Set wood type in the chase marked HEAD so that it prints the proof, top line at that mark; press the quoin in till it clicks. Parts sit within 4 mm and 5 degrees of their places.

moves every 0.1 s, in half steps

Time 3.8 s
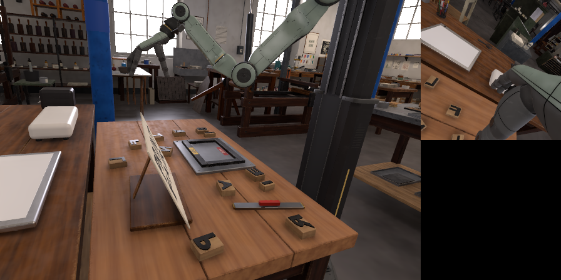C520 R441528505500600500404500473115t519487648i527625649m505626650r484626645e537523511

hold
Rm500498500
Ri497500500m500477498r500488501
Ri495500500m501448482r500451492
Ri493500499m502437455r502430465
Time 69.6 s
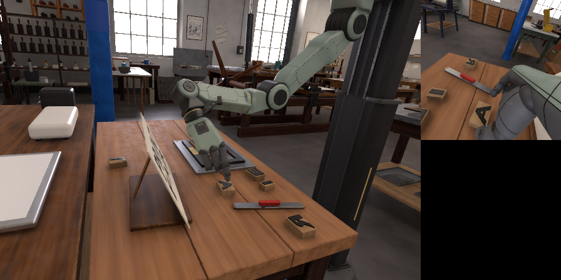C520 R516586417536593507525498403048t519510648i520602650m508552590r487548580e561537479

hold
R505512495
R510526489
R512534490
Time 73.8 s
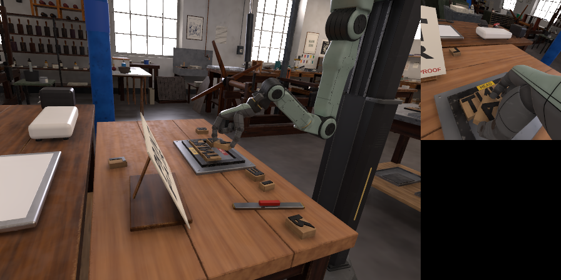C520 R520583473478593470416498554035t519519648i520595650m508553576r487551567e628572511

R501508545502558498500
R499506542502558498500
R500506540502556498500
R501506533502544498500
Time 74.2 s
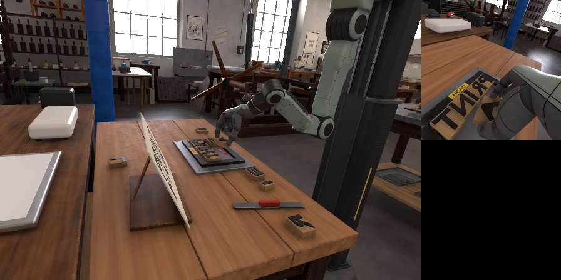C520 R520584483468593482448498585035t519519648i520595650m508553576r487551567e624571509

R500504524502532498500
R500502512502518498500
hold
hold
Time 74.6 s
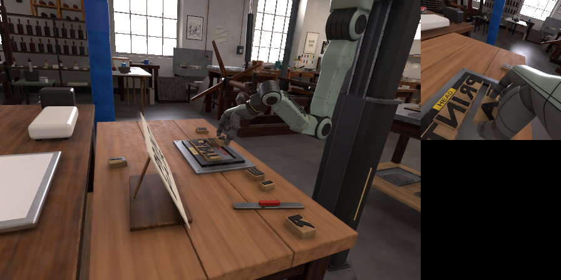C520 R520585487466593488461498592035t519519648i520595650m508553576r487551567e622571507

hold
R500500500500500498500
R498506500
R499518496498500498500
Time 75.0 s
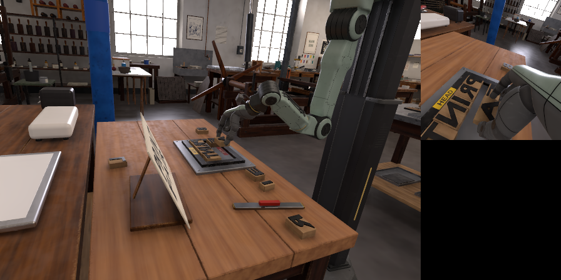C520 R520585487466593488461498592035t519519648i520595650m508553576r487551567e621571507

R499528494
R501532496
R502530500
R502524500
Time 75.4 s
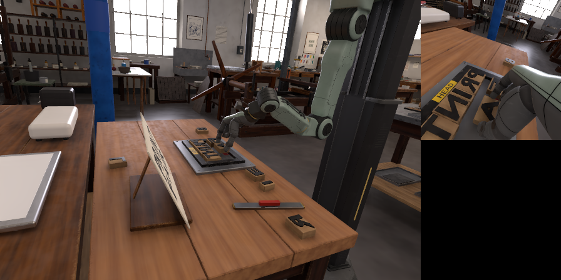C520 R520592486467594488461499592035t519519648i520595650m508553576r487551567e623571508

R502516500t500512499i501488499
R502510500t500502500i500498500
R500504500t500499500i500501500
hold
Rt500499500i500501500
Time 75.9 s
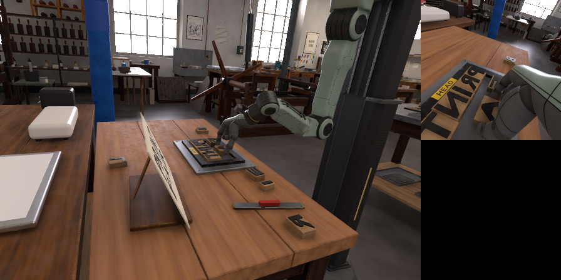C520 R520594486467594487461499592039t519517649i519597650m508553576r487551567e624571509

hold
Rt500497500i500503500
hold
Rt500497500m500500502r500499502
R500496500i500499500m500499507r500498506
R500484500i500499500m500500507r500498509
R500472500m500500507r500498508
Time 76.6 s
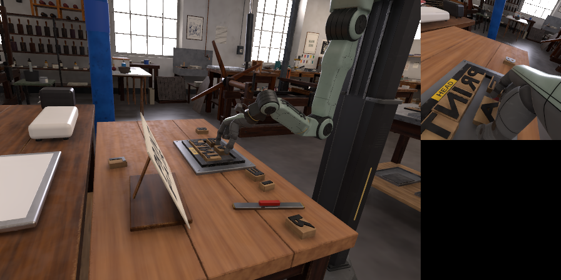C520 R520593486467594487461499592043t519514649i519599650m508553581r487550571e623571508

R500464500m500500507r500499506
R503462492498492500500t500503500i500497500m500499506r500500504
R514472474498476500500t500505500i500495500
R527484458500462500500t500505500i500495500r500500501
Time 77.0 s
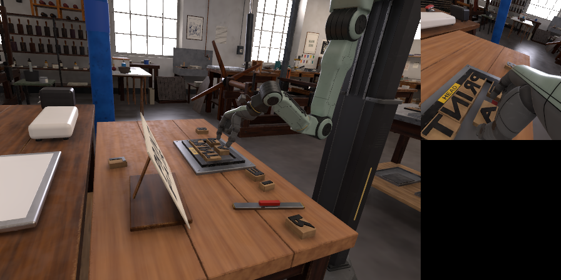C520 R521585483468594484453499589039t519516649i519596650m508552589r487549580e623571508

R535494447498454500500t500504500i500496500
R536500441498448502500t500499500i500499500
R536502439498446502500t500501500i500498500
R536502439496444499500i500501500
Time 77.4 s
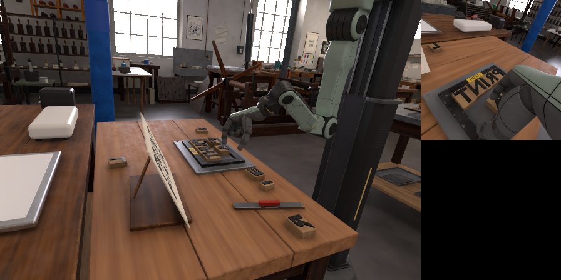C520 R528585472475593474427499569035t519518649i519593650m508552589r487548580e632572513

R535502437496444499500t500501500
R535502437496446499500i500501500
R535502437494446499500
R535502437494444499500
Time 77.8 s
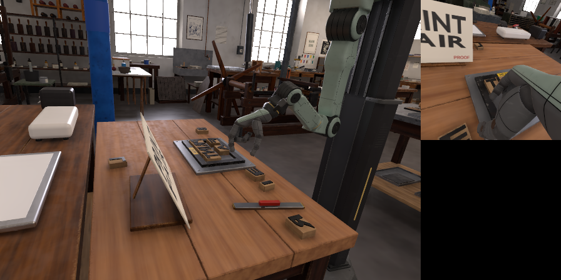C520 R538585455490593464404501528035t519519649i520593650m508552589r487548580e636571517

R535502437496444499500
R535502437496446499500
R535502435496446497500
R533502434496446497500
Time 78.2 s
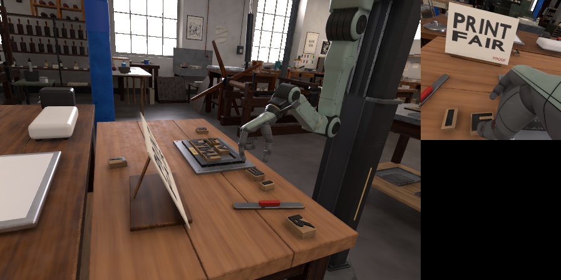C520 R546586441507592462401502487035t519519649i520593650m508552589r487548580e635571516

R533502436496446497500
R529502444496452497500
R521500459496466497500
R512502474498478498500
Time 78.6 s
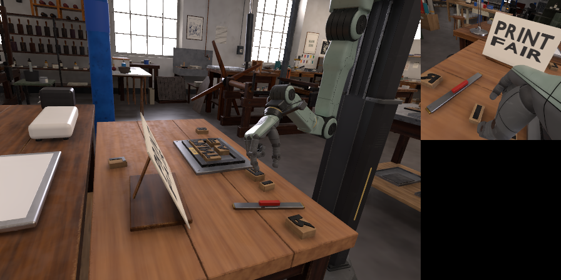C520 R553586429520592465411502454035t519519649i520593650m508552589r487548580e630572512

R506502489
hold
R500498500498500500500
hold
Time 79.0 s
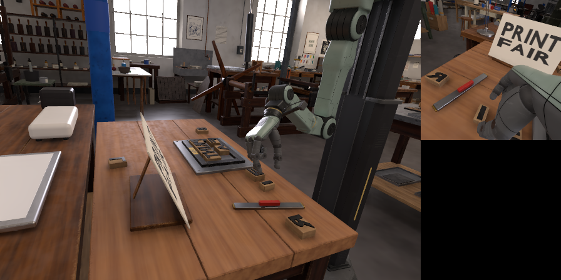C520 R554586428522591466413502450035t519519649i520593650m508552589r487548580e628572511

hold
R499514494
R498528489
R496534489
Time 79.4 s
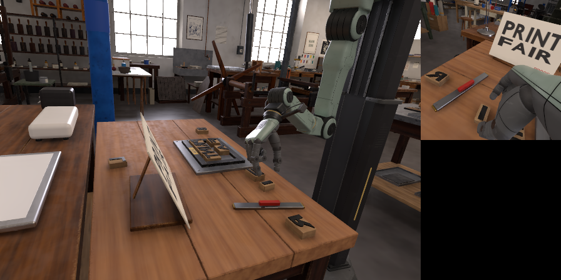C520 R554588427522591466413502450035t519519649i520593650m508552589r487548580e629572511

R496534489
R500532490
R503526492t500502500i500498500
R505518495t500505500i500495500
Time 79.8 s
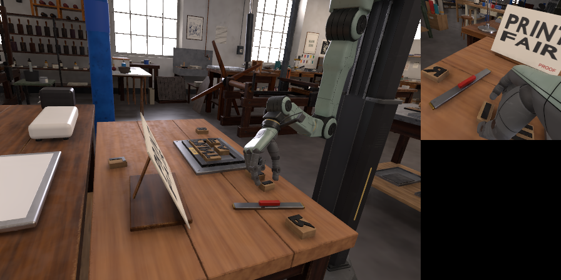C520 R553596424523591466413503450034t519519649i520593650m508552589r487548580e630572512

R503510496i500495500
Rt500504500i500495500
Rt500504500i500495500
R502500500t500504500i500495500
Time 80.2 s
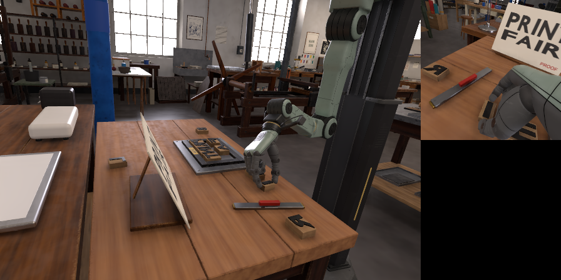C520 R554597424522591466413502450026t519525649i520587650m508552589r487548580e630572512

Rt500504500i500495500
R500500500t500503499i500496499
Rt500510498i501489498m500500497r500500497
R500496500t501517496i502483496m500500496r500500496
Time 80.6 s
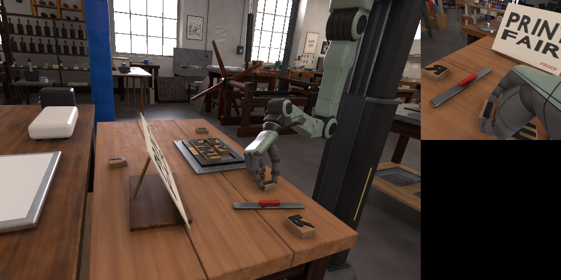C520 R554597424522591466413502450023t519526649i520585650m508552588r487548578e630572512

R500480502t502519496i503482496m500500496
R497460506t502520496i503481496m500500496r500500497
R484442524i503481495m500500496r500500497
R473434544500502500500m500500496r500500497
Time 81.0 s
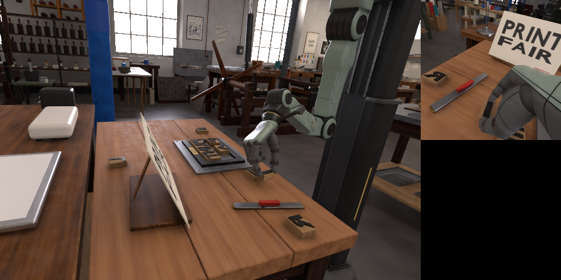C520 R552587428522591465413502450022t519527649i520584650m508552582r487549574e628572511

R459456568500504500500m500500496r500500497
R447484587502506498500m500500496r500501497
R444498594502506498500
R444504594500506500500m500501497r500501497
